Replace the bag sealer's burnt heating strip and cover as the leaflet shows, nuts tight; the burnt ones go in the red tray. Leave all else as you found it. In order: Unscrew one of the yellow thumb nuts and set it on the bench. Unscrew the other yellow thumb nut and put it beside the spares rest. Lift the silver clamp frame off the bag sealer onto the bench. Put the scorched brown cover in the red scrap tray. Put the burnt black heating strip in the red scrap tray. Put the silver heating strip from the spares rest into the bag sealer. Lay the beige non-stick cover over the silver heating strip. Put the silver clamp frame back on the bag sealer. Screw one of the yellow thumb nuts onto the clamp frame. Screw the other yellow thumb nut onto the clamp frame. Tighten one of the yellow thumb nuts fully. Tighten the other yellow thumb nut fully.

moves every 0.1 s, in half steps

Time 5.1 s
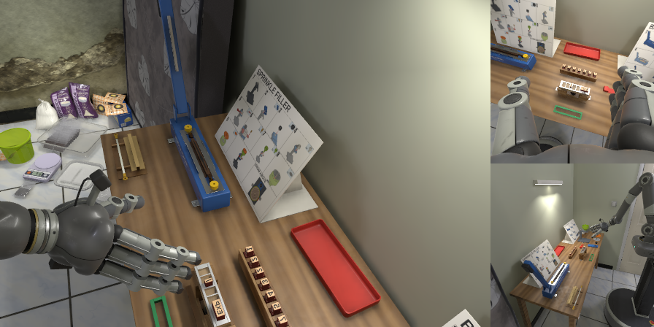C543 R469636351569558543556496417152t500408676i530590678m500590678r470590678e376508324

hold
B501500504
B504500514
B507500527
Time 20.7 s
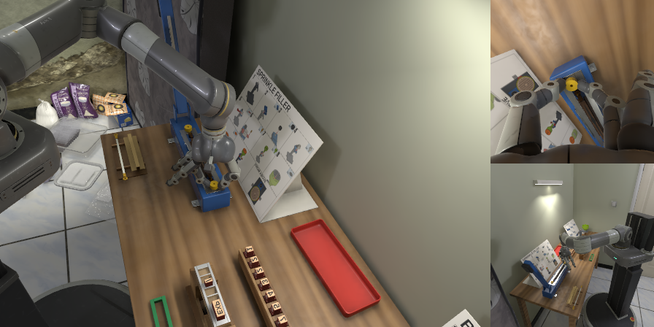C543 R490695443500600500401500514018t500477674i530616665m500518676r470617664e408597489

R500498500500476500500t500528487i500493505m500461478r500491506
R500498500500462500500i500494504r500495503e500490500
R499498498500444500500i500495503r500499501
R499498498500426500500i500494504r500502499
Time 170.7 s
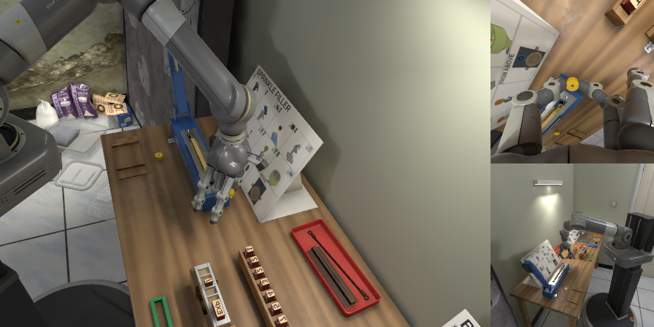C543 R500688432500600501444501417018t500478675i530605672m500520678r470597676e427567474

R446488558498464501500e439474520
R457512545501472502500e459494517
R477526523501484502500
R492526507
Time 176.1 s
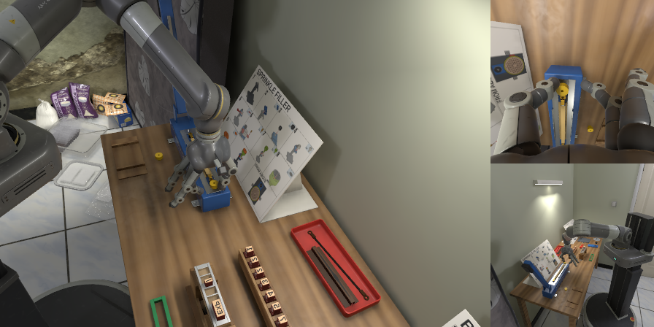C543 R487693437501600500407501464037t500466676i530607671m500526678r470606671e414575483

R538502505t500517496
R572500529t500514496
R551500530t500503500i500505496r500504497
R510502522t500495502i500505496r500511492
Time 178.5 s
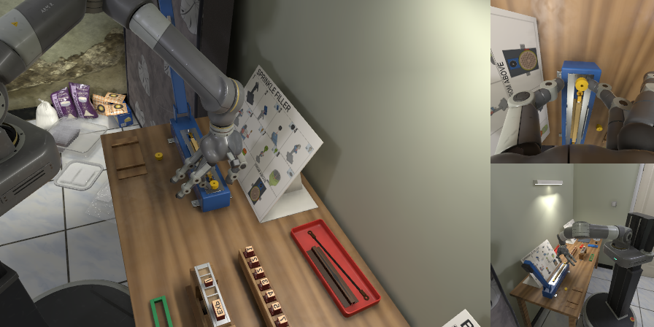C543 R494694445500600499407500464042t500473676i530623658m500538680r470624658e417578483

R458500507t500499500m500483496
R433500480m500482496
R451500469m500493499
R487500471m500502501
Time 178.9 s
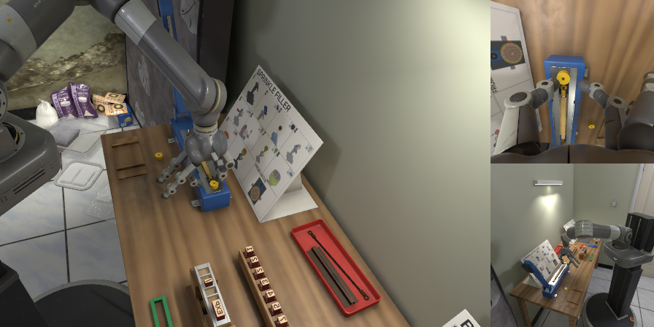C543 R485693443501600501407501463034t500463677i530624658m500521676r470624658e410575485

R503504467m500505502
R503502463t500511498e519508495
R498502465t500513498m500503501
R504502475t500516497
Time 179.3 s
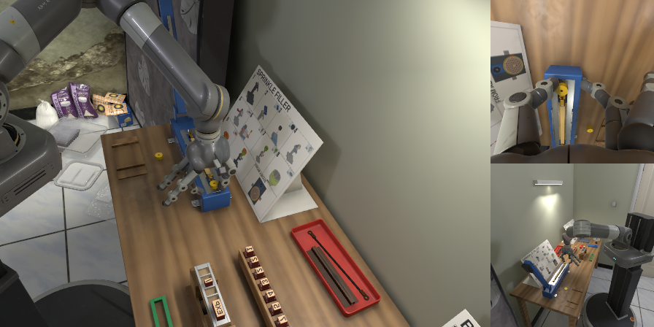C543 R487694437501600500407501464038t500464677i530624658m500526678r470624658e414575483

R540502505t500516497
R573500527t500513497
R558500524t500502500r500501499
Rt500496501i500501499
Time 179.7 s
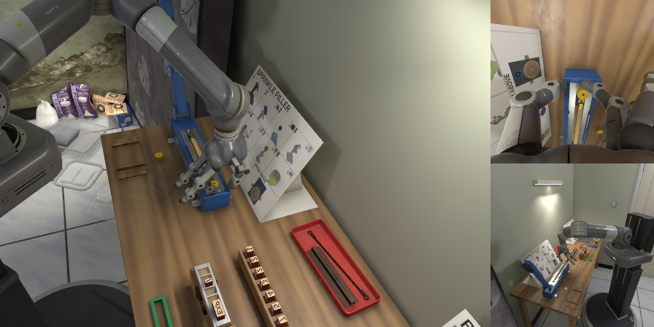C543 R498694440499600499407499464028t500477675i530624658m500528679r470624658e421579481

R501498502t500494501
Rt500495501m500498499
R501500502m500498499r500502498
R495500508m500497499
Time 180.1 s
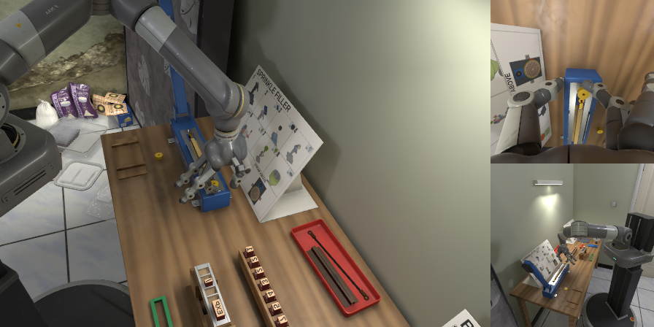C543 R498694440500600500407500464033t500472676i530624657m500529678r470623659e421579481

R489500517
R488500526m500496499
R487500534
R487500541
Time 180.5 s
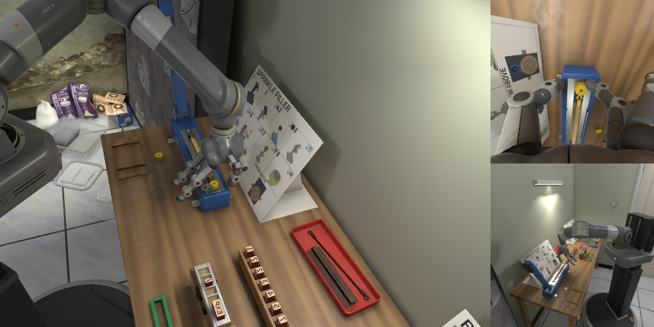C543 R495694443500600499407500463041t500472676i530625657m500537680r470623659e418578482

R486500537m500488498
R458502509m500483497
R432502478m500483496
R451500469m500493498
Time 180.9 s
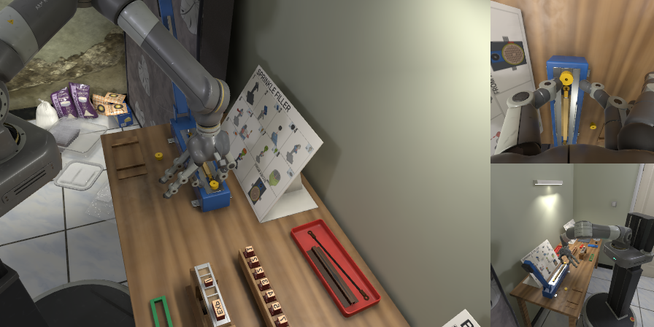C543 R486694444501600500407501464032t500466677i530625657m500522677r470623659e410576485

R488500472m500502501
R505502466t500508498m500505501
R505502462t500511498m500505502
R500502464t500514497m500503501
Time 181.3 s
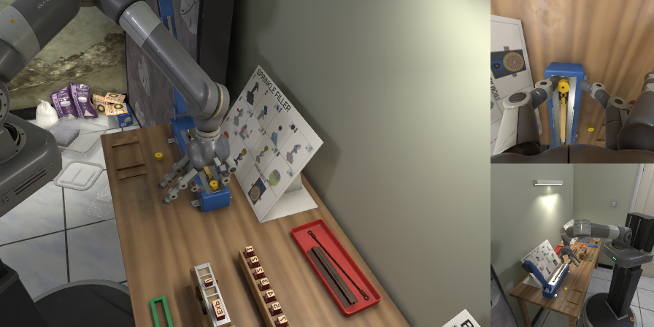C543 R487694438501600500407501464040t500462678i530625657m500526678r470623659e413575483

R504502475t500516497
R540502505t500516496e528518494
R572500527t500513497e538530493
R551500530t500502500
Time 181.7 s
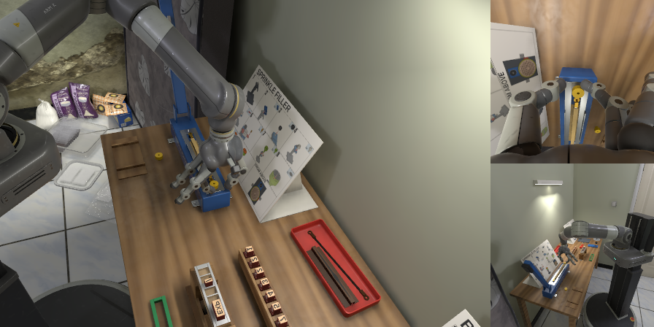C543 R497694440500600500407500464026t500478674i530625657m500527679r470623659e419578482

R510500522t500496501r500503497
R490498525t500494502
R488500532t500495501m500496499
R490502538m500492498
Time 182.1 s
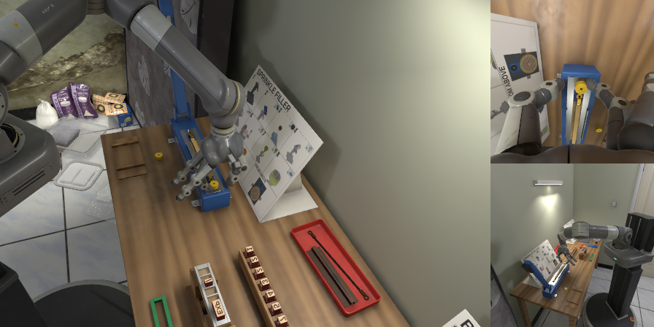C543 R495694443500600499407499464042t500473676i530625657m500538680r470622659e418579483

R491502533t500498500m500487497
R478502514m500483496
R468502493502506499500m500482496
R478500480502532499500m500486496
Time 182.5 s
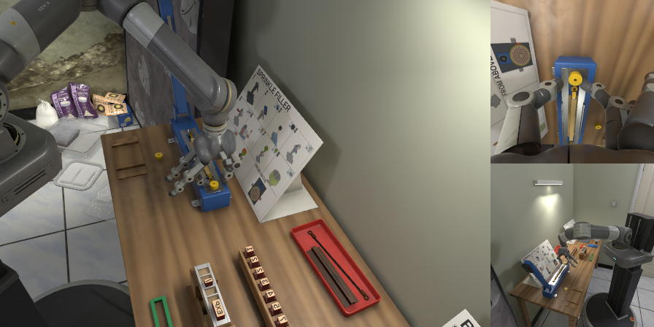C543 R490694445500600500405500469028t500472676i530625657m500523677r470622659e413578484

R497500475500558500500m500497499
R505502485500568500500m500504501
R504502494500564500500m500506502
R499500498500540500500m500505502
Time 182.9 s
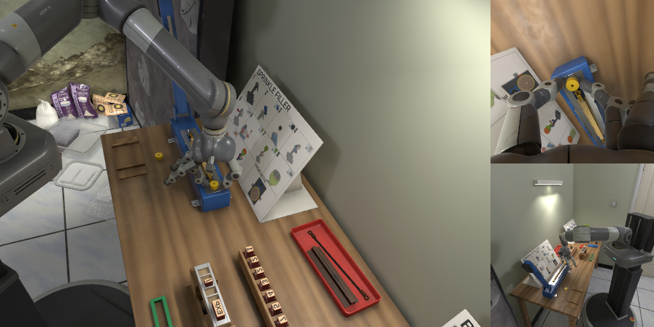C543 R490694442500600500401500516030t500471676i530625657m500525677r470622659e412583486

R499500498500516500500
R500502500
hold
hold
hold
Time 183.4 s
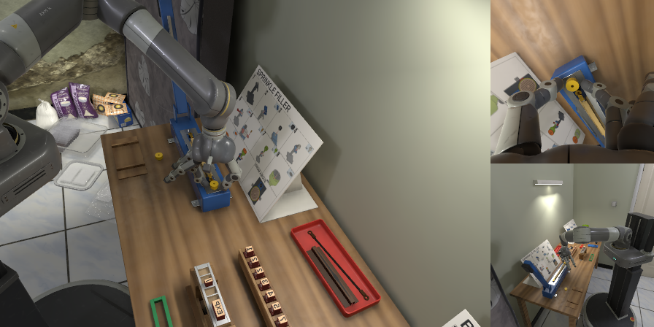C543 R490695442500600500402500519032t500471676i530625657m500527678r470622659e412584486

R499498503
R499498503500494500500
R498498501500470500500
R499500498500442500500e510480492
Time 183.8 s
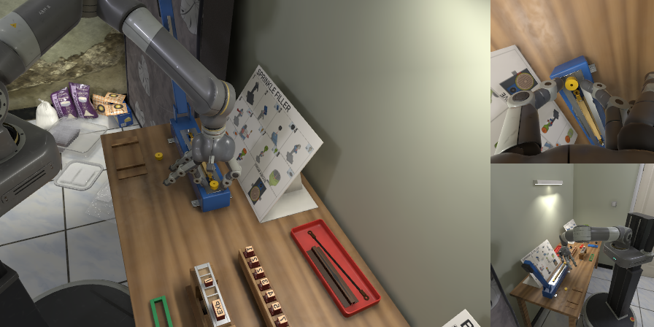C543 R490694443500600500400500503032t500471676i530625657m500527678r470622659e412582486

R501500497500430500500
R500500500500432500500
R495500510500458500500
R489498517
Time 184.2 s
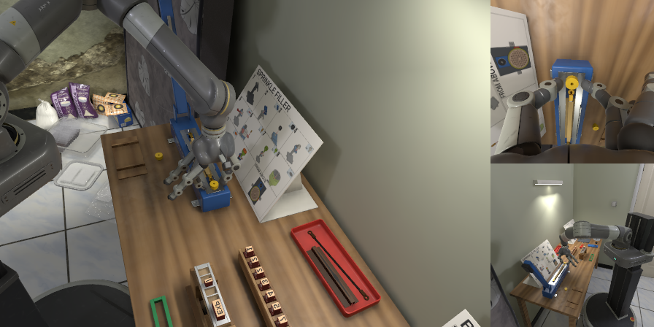C543 R490694444500600500407500464032t500471676i530625657m500527678r470622659e414577484

R475498507
R464500490
R478500480
R495502474
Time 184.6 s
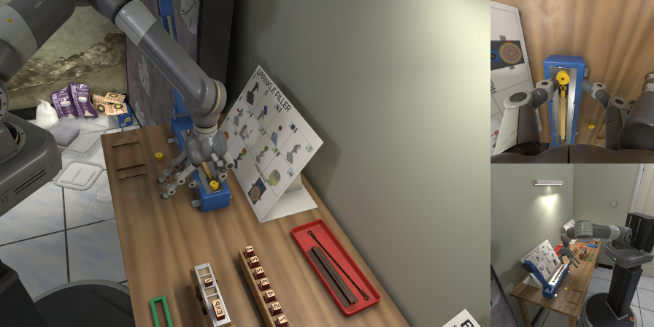C543 R485694444501600501407501463040t500463677i530625657m500527678r470622659e410575485

R503502467t500509499
R505502462t500512498
R502502463t500515497
R501502472t500517497
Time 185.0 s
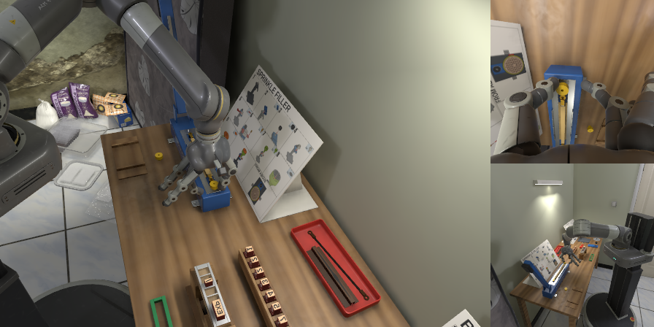C543 R487694437501600501407501464038t500465677i530625657m500527678r470622659e414575483

R515502495t500517496
R531502514498506501500t500514497
R519502529498530501500e491530512
R498502535500558500500t500501500e473534518
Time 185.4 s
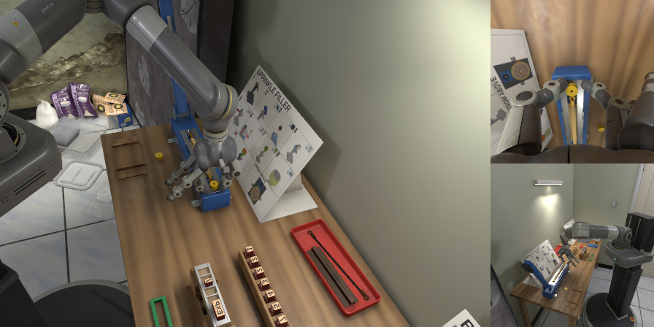C543 R491695440500600500402500480024t500479674i530625657m500527678r470622659e416578483

R492500524502568499500t500494501e474530516
R495500510502564499500t500493501e483530512
R500500500500542500500t500494501e492520507
R501500497500516500500
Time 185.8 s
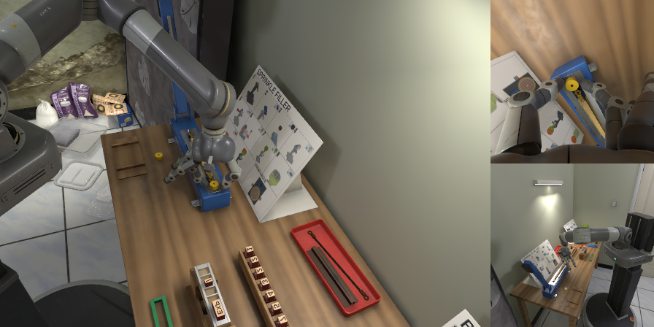C543 R490695443500600500402500519031t500472675i530625657m500527678r470622659e412584486

R500500500
R500500500t500499500
R500500500500500500500
hold
R500498500t500498500m500502500
R500482500
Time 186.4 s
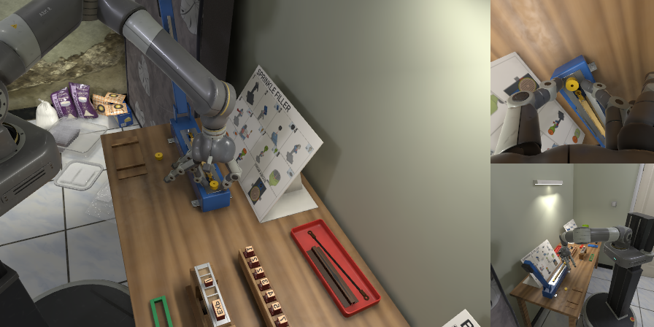C543 R490694442500600500402500519033t500471676i530625657m500527678r470622659e412584486

R497466503500496500500
R481452518500478500500
R464450534500456500500
R445472554500430500500
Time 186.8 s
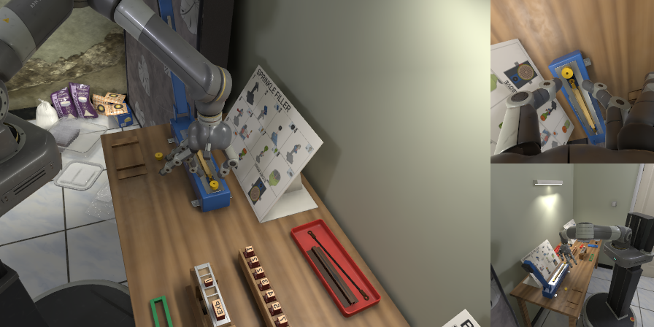C543 R486685447501600501400501502036t500469676i530625657m500529678r470622659e405575486

R431496568498412501500
R425508574498406501500
R425508574500406500500
R425508574501406502500
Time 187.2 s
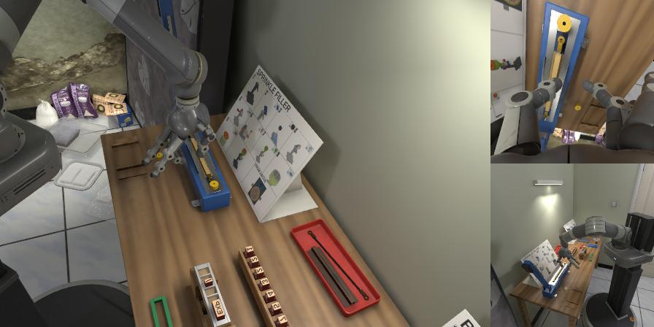C543 R471685462501600500423501436036t500469676i530625657m500529678r470622659e389565485

R425508574498406501500
R425508574500406500500e440470486
R425508574501406502500
R426514571500406500500
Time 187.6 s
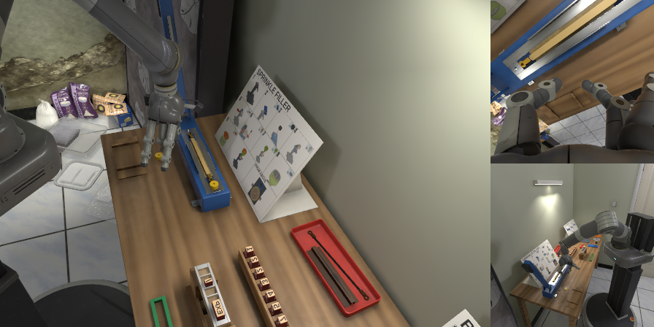C543 R454687479500600500486500401036t500469676i530625657m500529678r470622659e376557482

R431524568500412500500
R448548551500438500500
R472568527500466500500
R491564510501486502500
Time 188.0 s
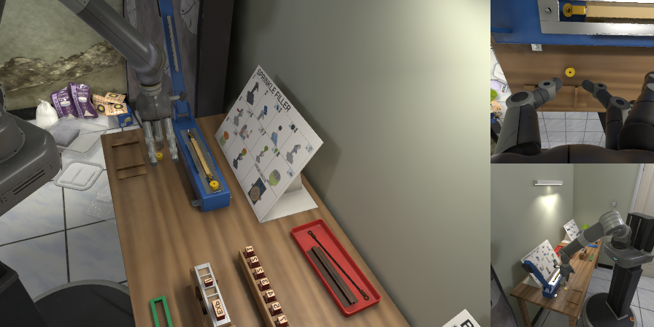C543 R443697491501600499535499406036t500469676i530625657m500529678r470622659e372559483

R500542500
R500520500
hold
hold
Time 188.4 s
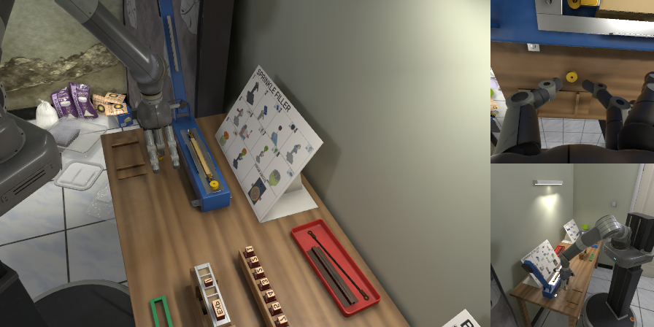C543 R442703491500600500536500407036t500469676i530625657m500529678r470622659e374563485

hold
hold
R499518498
R501536497
